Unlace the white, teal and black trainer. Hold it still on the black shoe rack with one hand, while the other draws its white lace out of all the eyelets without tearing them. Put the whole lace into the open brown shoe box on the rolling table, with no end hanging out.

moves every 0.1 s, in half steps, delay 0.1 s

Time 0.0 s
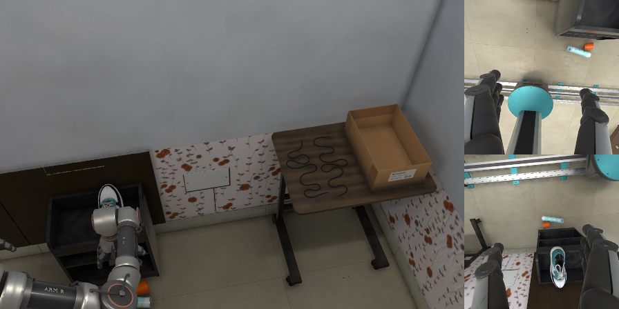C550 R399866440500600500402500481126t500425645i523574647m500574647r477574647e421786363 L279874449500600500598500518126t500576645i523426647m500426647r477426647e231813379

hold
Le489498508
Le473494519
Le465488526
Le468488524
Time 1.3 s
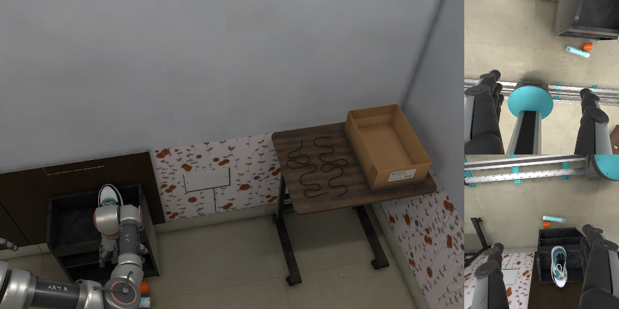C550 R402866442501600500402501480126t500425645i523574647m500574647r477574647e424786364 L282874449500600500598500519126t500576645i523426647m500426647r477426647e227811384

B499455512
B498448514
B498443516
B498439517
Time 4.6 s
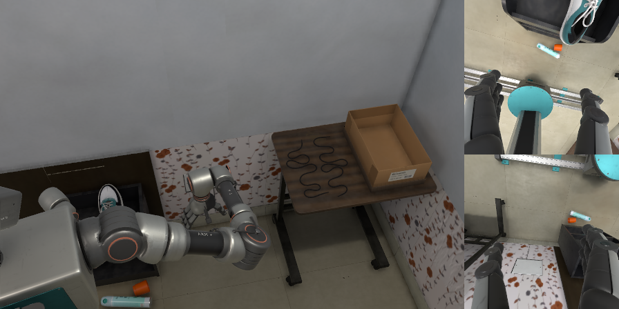C550 R470866476500600500407500463126t500425645i523574647m500574647r477574647e508788405 L351874463500600500593500536126t500576645i523426647m500426647r477426647e308814389

Re511516501 Le496530503
Re511516501 Le497532505
R500498500e511518501 Le497532505
Re510518503 Le499534506
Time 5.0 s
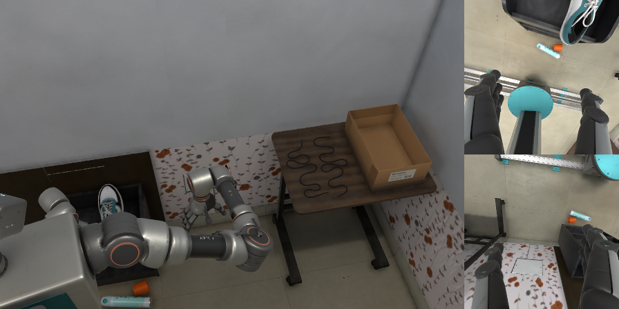C550 R470866476500600500407500463126t500425645i523574647m500574647r477574647e510791405 L351874463500600500593500536126t500576645i523426647m500426647r477426647e307821389

Re511518504 Le499536506
Re510520503 Le498536508
Re510522503 Le500534509
Re510522503 Le501534507
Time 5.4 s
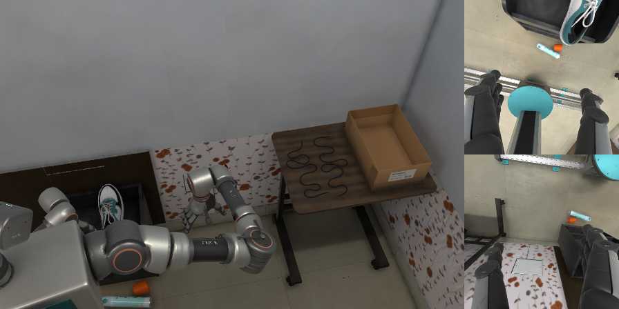C550 R470866476500600500407500463126t500425645i523574647m500574647r477574647e512795405 L351874463500600500593500536126t500576645i523426647m500426647r477426647e307829391

Re510522503 Le502534508
Re509522505 Le501534510
Re507524504 Le501534510
Re507524504 Le503534511
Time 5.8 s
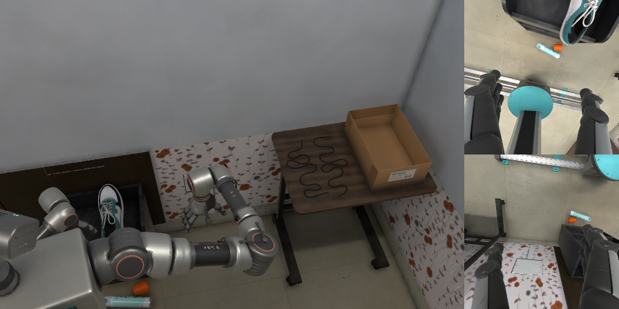C550 R470866476500600500407500463126t500425645i523574647m500574647r477574647e514800406 L351874463500600500593500536126t500576645i523426647m500426647r477426647e307836392

Re507524504 Le503534511
Re505526503 Le496530516
R500502500e505528503 Le478520522
Re504526505 Le468512528
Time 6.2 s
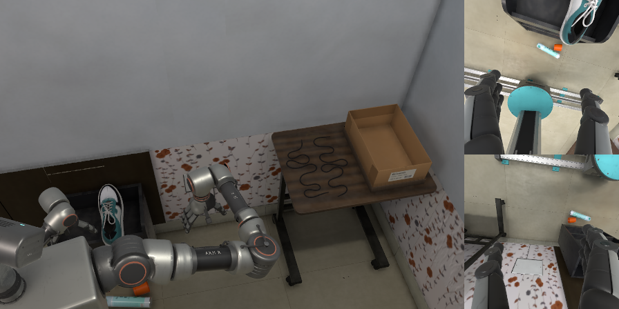C550 R470866476500600500407500464126t500425645i523574647m500574647r477574647e516807407 L351874463500600500593500536126t500576645i523426647m500426647r477426647e305845396

Re503520504 Le467506525
Re503516504 Le474502522
Re501514503 L500502500e480502516
R500502500e501512503 Le486502513
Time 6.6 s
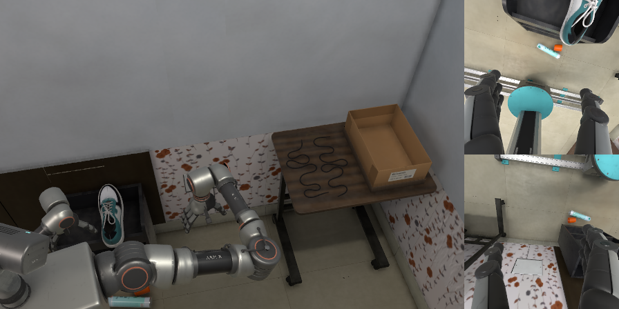C550 R470866476500600500407500464126t500425645i523574647m500574647r477574647e516811407 L351874463500600500593500536126t500576645i523426647m500426647r477426647e300845400

Re502508501
hold
hold
hold
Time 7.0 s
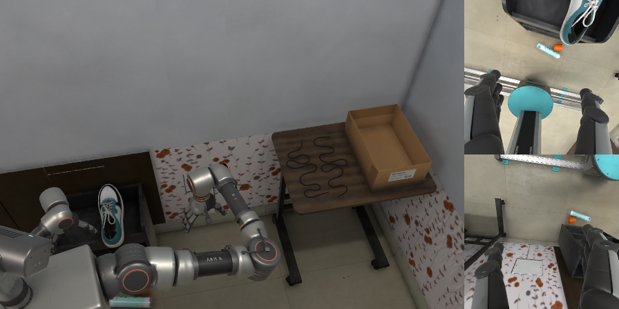C550 R470866476500600500407500464126t500425645i523574647m500574647r477574647e517813408 L351874463500600500593500536126t500576645i523426647m500426647r477426647e298846402

hold
Ri500502499r500502499
Ri500510496r500510496
Ri500517491r500517491
Ri500516491r500516491
Ri500516490r500516490
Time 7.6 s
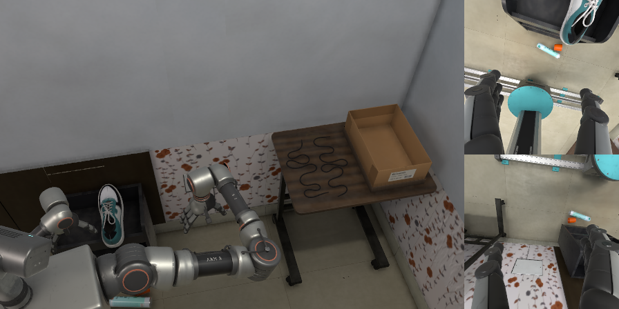C550 R470866476500600500407500464126t500425645i523582643m500574647r477582643e517813408 L351874463500600500593500536126t500576645i523426647m500426647r477426647e298846402

Ri500515489r500515489
hold
hold
hold
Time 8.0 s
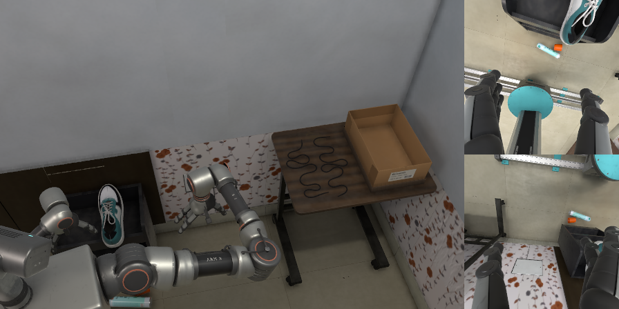C550 R470866476500600500407500464126t500424645i523600631m500574647r477600631e517813408 L351874463500600500593500536126t500576645i523426647m500426647r477426647e298846402

hold
R493500501501500503500
R478498502500498509500
R464496503501494514500
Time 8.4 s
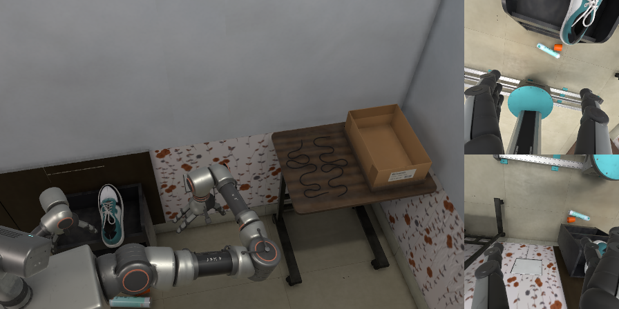C550 R469866476498600500407499463126t500424645i523602629m500574647r477602629e517813408 L351874463500600500593500536126t500576645i523426647m500426647r477426647e298846402

R450492504502494522500e497506505
R435488505502492529500e496508507
R422480504504492534500e492514507
R408472504505492540500e489520508
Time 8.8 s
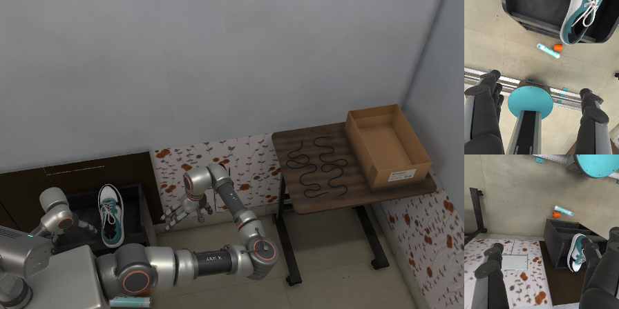C550 R456864477481598501411483458126t500424645i523602629m500574647r477602629e516814409 L351874463500600500593500536126t500576645i523426647m500426647r477426647e298846402

R399460505504490546500e489520512
R391448505503490552500e487520515 Le494496503
R385432504504492558500e481522517
R382414505503494564500e481524517
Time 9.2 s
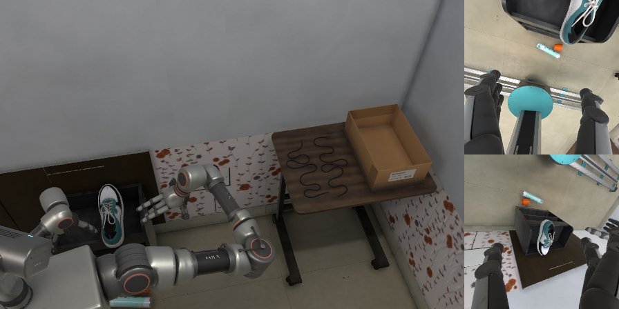C550 R432854478448585501425455452126t500424645i523602629m500574647r477602629e513818412 L351874463500600500593500536126t500576645i523426647m500426647r477426647e298846403

R384398506501494567500e478526522
R390382507499496571500e476526526
R400366510495500573500e474526526
R414354518490504575500e472526530
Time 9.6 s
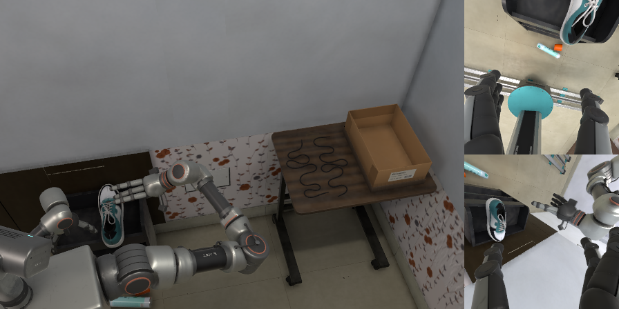C550 R407829479414550498457425450126t500424645i523602629m500574647r477602629e509822418 L351874463500600500593500536126t500576645i523426647m500426647r477426647e298846403

R428348526486506575500e467524534
R444348535479508573500e465522538
R458354545473510572500e464520539
R470366557465510565500e460518542
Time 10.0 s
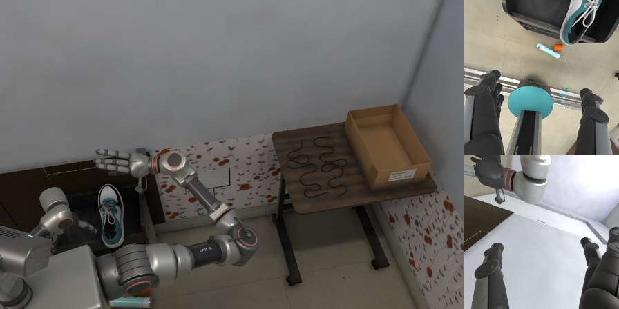C550 R392795486400499500501407463126t500424645i523602629m500574647r477602629e503825426 L351874463500600500593500536126t500576645i523426647m500426647r477426647e298846403

R475382569458510559500e458514545
R475404578452510553500e456508549
R468430585444510542500e456504549
R455456587439506530500e455496551
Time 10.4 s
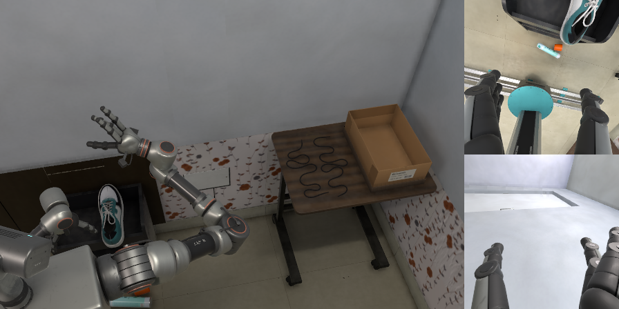C550 R386770501409461513539408494126t500424645i523602629m500574647r477602629e494827437 L351874463500600500593500536126t500576645i523426647m500426647r477426647e298846403

R440484581436502519500e454490552
R422512569433498508500e455486551
R407536551433494497500e455480551
R392558529434488483500e455474551
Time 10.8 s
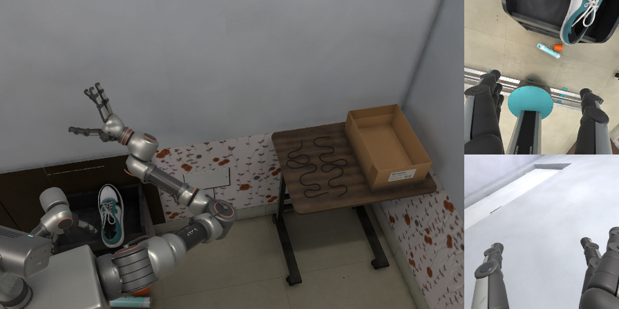C550 R369770519412465533547422542126t500424645i523602629m500574647r477602629e482822452 L351874463500600500593500536126t500576645i523426647m500426647r477426647e298846403

R384576506435484473500e455464551
R381592483437480460500e454454552
R397598479444484448500e454442552
R423592482455488440500e453432551
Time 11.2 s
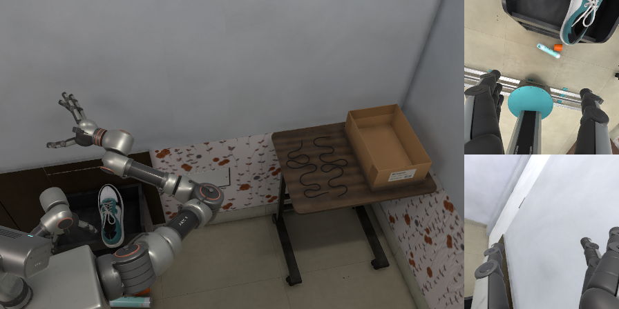C550 R347787519405498530525439575126t500424645i523602629m500574647r477602629e475816460 L351874463500600500593500536126t500576645i523426647m500426647r477426647e298846403

R451580489466492437500e455420548
R474570490474494437500e459418541
R494558490477496439500e460416535
R511548488482498439500e464416528
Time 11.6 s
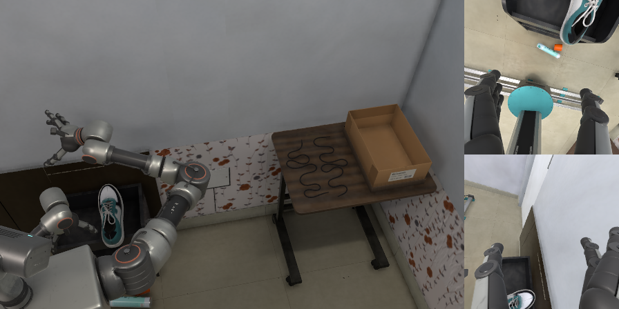C550 R337805516414547519496455589126t500424645i523602629m500574647r477602629e465800470 L351874463500600500593500536126t500576645i523426647m500426647r477426647e298846403

R526536487483498440500e468416521
R539524488484500443500e468416516
R548512488487502447500e472420509 Le502500501
R554502489489502450500e474428506
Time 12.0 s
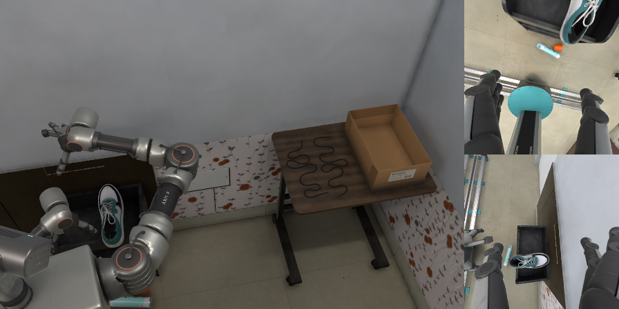C550 R345813513442580511479472594126t500424645i523602629m500574647r477602629e458782475 L351874463500600500593500536126t500576645i523426647m500426647r477426647e298846403

R556494490490502453500e479430500
R558488491492502457500e478432499
R555482492492502461500e481442496
R552478493492504466500e485446494
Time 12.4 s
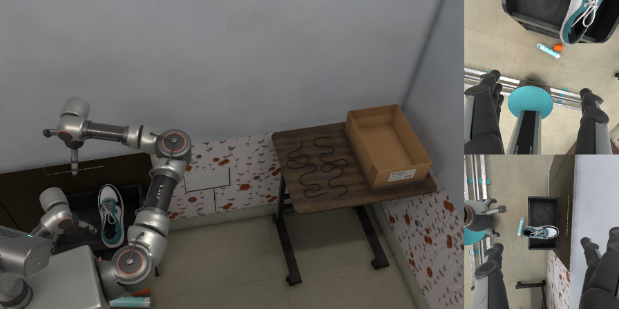C550 R358812511472596505474487596126t500424645i523602629m500574647r477602629e454767475 L351874463500600500593500536126t500576645i523426647m500426647r477426647e298846403

R548476493493504471500e488452493
R541476493496504475500e488460493
R533480494496502479500e490468494
R527484497497502485500e491474495
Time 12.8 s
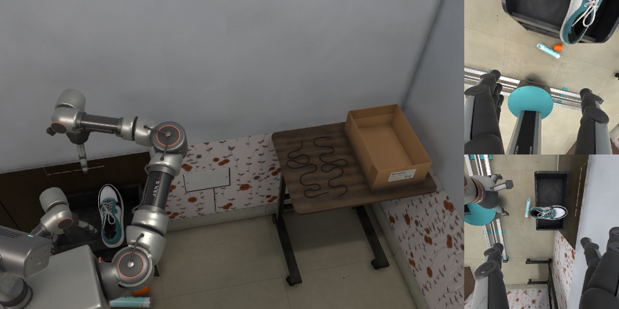C550 R369807509492600502475497597126t500424645i523602629m500574647r477602629e452757473 L351874463500600500593500536126t500576645i523426647m500426647r477426647e298846403

R520488497498502487500e493482496
R511492497e497492498
R505496498499500497500e498494499
hold
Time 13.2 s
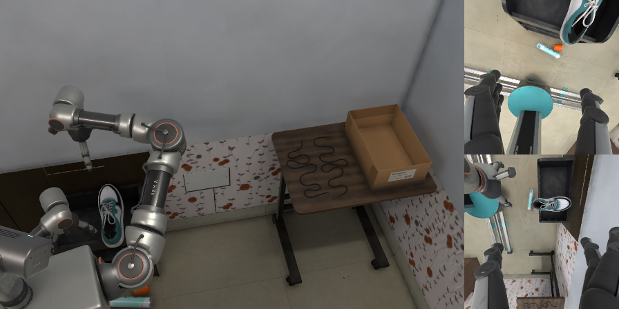C550 R373804508500600500476500597126t500424645i523602629m500574647r477602629e451752472 L351874463500600500593500536126t500576645i523426647m500426647r477426647e298846403

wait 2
L499500502
L498500503503502502500
L496498507507504504500
L493496512509504508500e499500502
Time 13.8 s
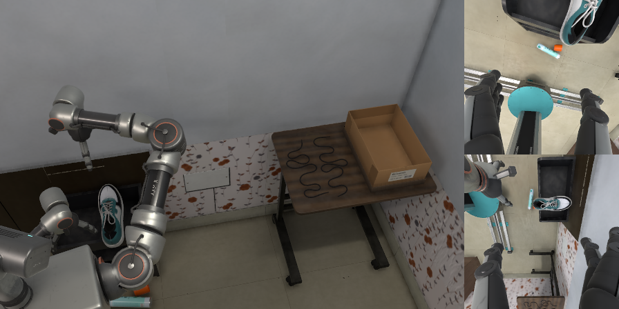C550 R373804508500600500476500597126t500424645i523602629m500574647r477602629e451752472 L350874463500600501593500535126t500576645i523426647m500426647r477426647e297846403

L490494517515506511500e501500503
L488490521518510513500e497498501
L486486524522512517500e495496502
L485482526526514519500e494494503
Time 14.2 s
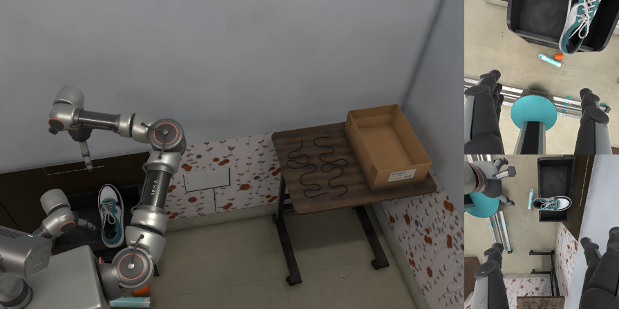C550 R373804508500600500476500597126t500424645i523602629m500574647r477602629e451752472 L348873467493599512595504531126t500576645i523426647m500426647r477426647e297845403

L485476531528516523500e494494503
L487468532533518528500e495494504
L489460533536522530500e493494505
L491450532539524533500e490494506
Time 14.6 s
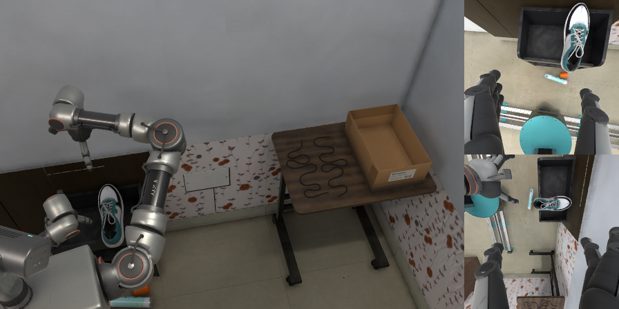C550 R373804508500600500476500597126t500424645i523602629m500574647r477602629e451752472 L345867474478591534597515521126t500576645i523426647m500426647r477426647e296844404

L496442528541526537500e490492506
L502432524542528540500e488492505
L511422518544530543500e488490505
L520412509549532548500e487490507
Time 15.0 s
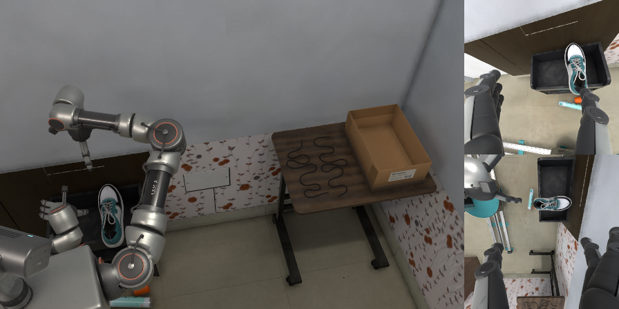C550 R373804508500600500476500597126t500424645i523602629m500574647r477602629e451752472 L343854481466568565592537509126t500576645i523426647m500426647r477426647e293842405

L531402499551534552500e484486507
L544394488554536558500e483484509
L558386478558540565500e482482511
L577376472561546576500e479476513
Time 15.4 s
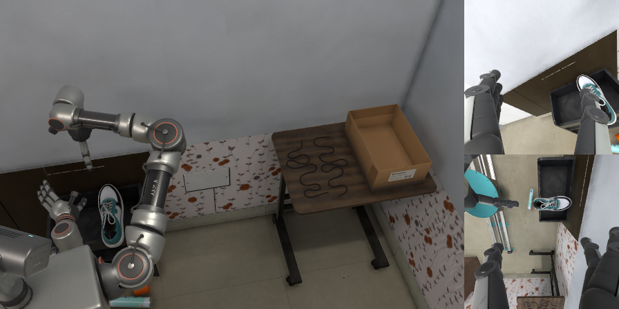C550 R373804508500600500476500597126t500424645i523602629m500574647r477602629e451752472 L350831482468524592573568508126t500576645i523426647m500426647r477426647e291839407

L595370478561548587500e475470516
L599380487555544593500e475468516
L596398492552538596500e473470515
L593414486555530598500e473470512
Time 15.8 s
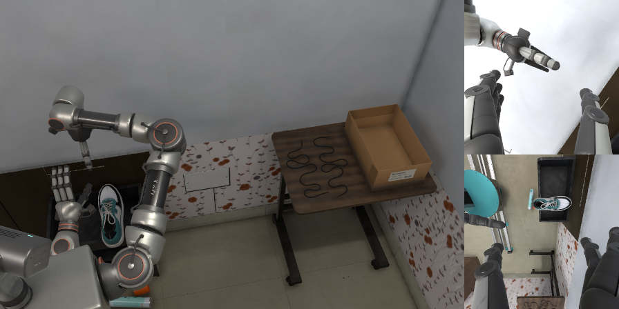C550 R373804508500600500476500597126t500424645i523602629m500574647r477602629e451752472 L370803477504472596525593526126t500576645i523426647m500426647r477426647e287833410

L587432476560524598500e474468510
L577454472562518597500e472468509
L563478478561512596500e471480502
L542498487557508590500e468488496
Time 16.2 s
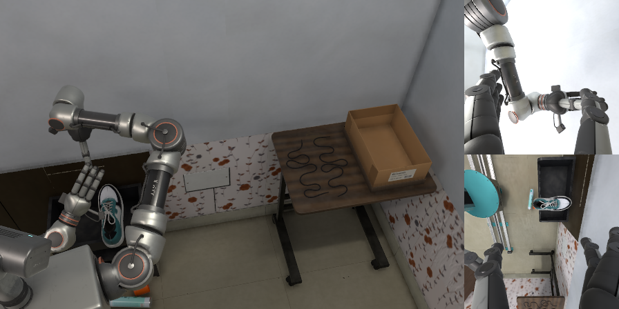C550 R373804508500600500476500597126t500424645i523602629m500574647r477602629e451752472 L391787472549454575467570564126t500576645i523426647m500426647r477426647e282827413

L525510489554510583500e465488492
L519516483552516580500e466484495
L517518470552522575500e469476498
L514524459551526572500e470468504
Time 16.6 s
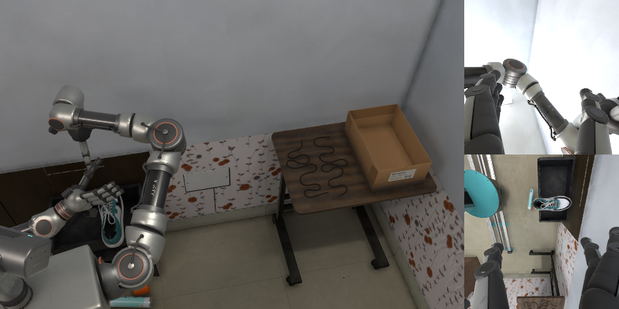C550 R373804508500600500476500597126t500424645i523602629m500574647r477602629e451752472 L399789467579469552447507584126t500576645i523426647m500426647r477426647e275824412

L508532454547528572500e475464507
L501542450547532572500
L503560446549534576500e490450517
L511586435553536581500e505438528
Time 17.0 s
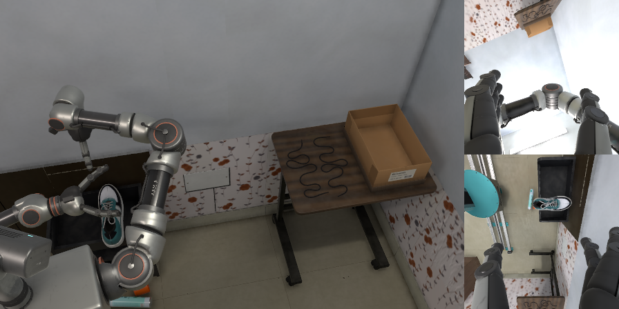C550 R373804508500600500476500597126t500424645i523602629m500574647r477602629e451752472 L401798457596504528477451584126t500576645i523426647m500426647r477426647e270816413

R500500500 L511614435557536590500e521420540
L497630452560532598500e536408546
L473622483561526596500e543404542
L453600515560518589500e547406535
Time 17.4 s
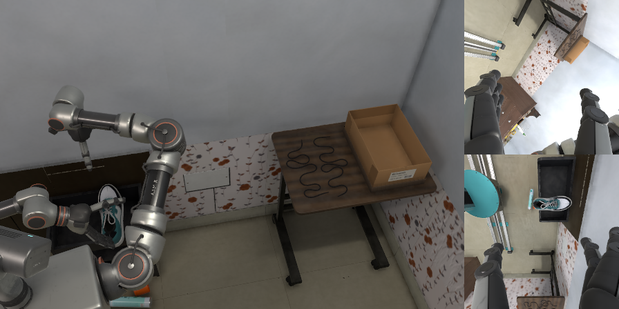C550 R373804508500600500476500597126t500424645i523602629m500574647r477602629e451752472 L402823444581556517540425553126t500576645i523426647m500426647r477426647e273801421

L436574540560510582500e546408528
L430546555557504574500e547412522
L432518563558500565500e548420516
L438494566555498556500e542428510
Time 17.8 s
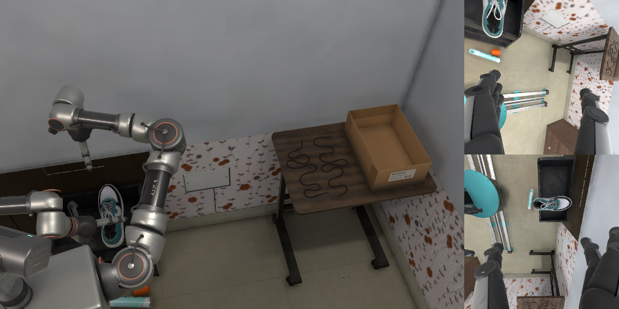C550 R373804508500600500476500597126t500424645i523602629m500574647r477602629e451752472 L388841451540580544585449517126t500576645i523426647m500426647r477426647e283782427

L444478563550496549500e544436507
L452466556548496541500e539444504
L460460546543496533500
L470460536535496527500
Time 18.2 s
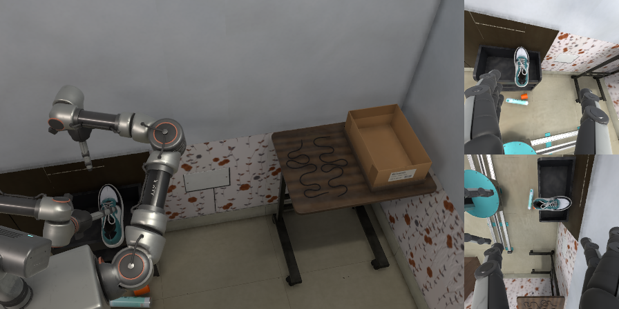C550 R373804508500600500476500597126t500424645i523602629m500574647r477602629e451752472 L375836466511566575598481503126t500576645i523426647m500426647r477426647e291768428

L477464528529496521500
L483470522525496516500
L489476515519498511500
L495486509510500506500
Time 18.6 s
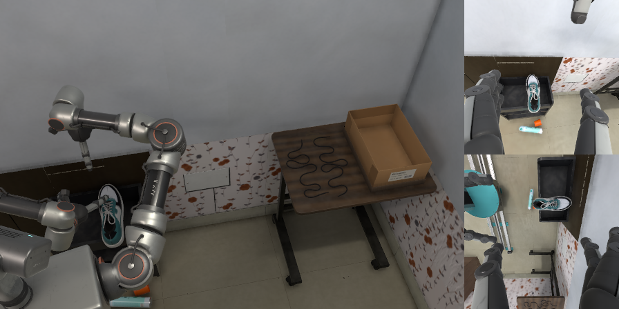C550 R373804508500600500476500597126t500424645i523602629m500574647r477602629e451752472 L368827474498545589600498503126t500576645i523426647m500426647r477426647e297759428

hold
hold
L500500500
R500502500 L500502500
R500508500e500508500 L500508500e500512500
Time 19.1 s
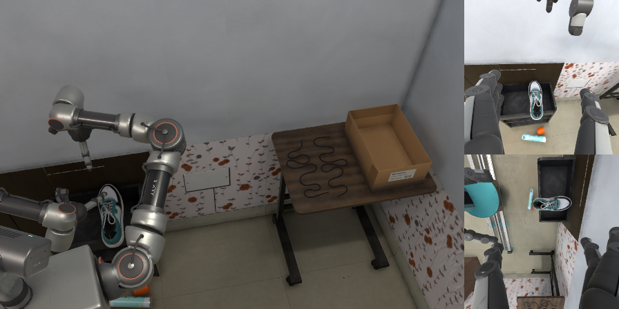C550 R373804508500600500476500597126t500424645i523602629m500574647r477602629e451752472 L368826475498542591600500503126t500576645i523426647m500426647r477426647e297759428

R500516500e498516499 L500514500e500520500
R499520502e498522499 L500520500e500522500
R499526502e499528502 L500526500e502528501
R500534500e500532500 L500534500e502534501
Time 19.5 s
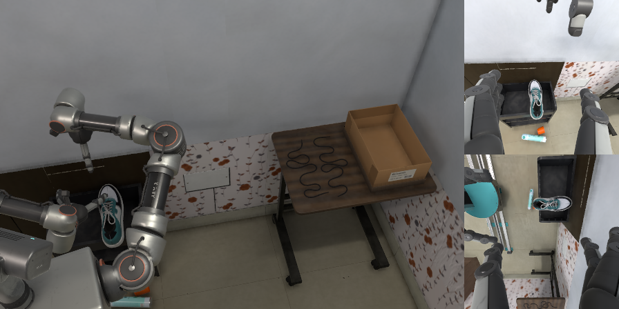C550 R373807508500600500476500597126t500424645i523602629m500574647r477602629e451755472 L368829475498542590600500503126t500576645i523426647m500426647r477426647e297762428

R500540500e500538500 L500540500e502540501
R500544500e500542500 L500544500e503542502
R500548500e502542501 L500548500e503544502
R500542500e500540500 L500542500e502542501
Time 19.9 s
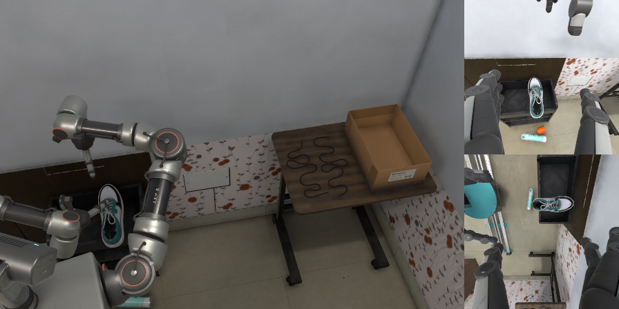C550 R373816508500600500476500597126t500424645i523602629m500574647r477602629e451764473 L368837475498542591600500503126t500576645i523426647m500426647r477426647e297770428

R500538500e500540500 L500538500e502540501
R500536500e500538500 L500534500e500536500
R500536500e500536500 L500536500e502536501
R500536500e500534500 L500536500e502536501
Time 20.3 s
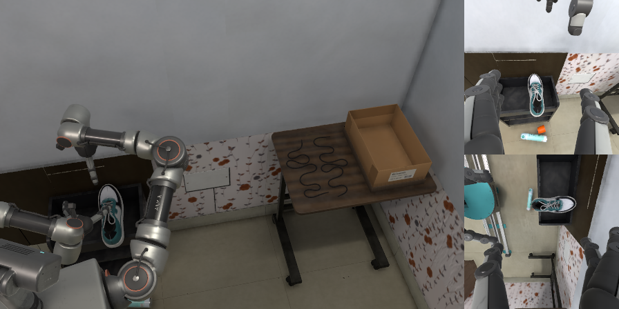C550 R373825508500600500476500597126t500424645i523602629m500574647r477602629e451772473 L368846475498542591600500503126t500576645i523426647m500426647r477426647e297779428

R501534498e500534500 L500534500e502536501
R501534498e500534500 L500534500e500534500
R500532500e498534499 L500532500e501534498
R500540500e498540499 L500540500e502540501
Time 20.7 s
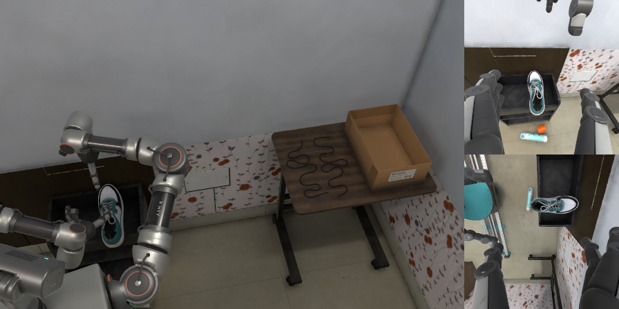C550 R373833508500600500476500597126t500424645i523602629m500574647r477602629e451780473 L368854475498542590600500503126t500576645i523426647m500426647r477426647e297787428

R500542500e500542500 L500542500e502542501
R499538502e500538500 L500538500e500540500
R500536500e498538499 L500536500e500538500
R500540500e500542500 L500540500e502540501
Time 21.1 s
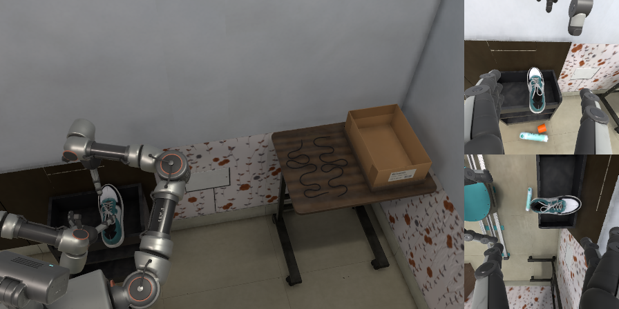C550 R373842508500600500476500597126t500424645i523602629m500574647r477602629e451789473 L368863475498542590600500503126t500576645i523426647m500426647r477426647e297796428

R500538500e500538500 L500538500e502538501
R500536500e500536500 L500536500e500536500
R500538500e500538500 L498536499e500538500
R500538500e500538500 L500538500e502538501
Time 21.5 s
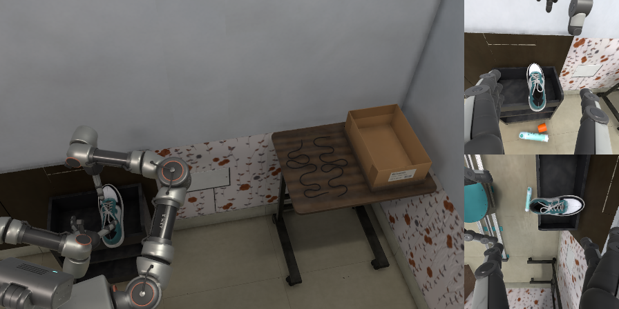C550 R373850508500600500476500597126t500424645i523602629m500574647r477602629e451797473 L368871475498542590600500503126t500576645i523426647m500426647r477426647e297804428

R500536500e500534500 L500536500e502536501
R500532500e500532500 L500532500e500534500
R500530500e498532499 L500530500e500532500
R500534500e498534499 L500534500e501534498
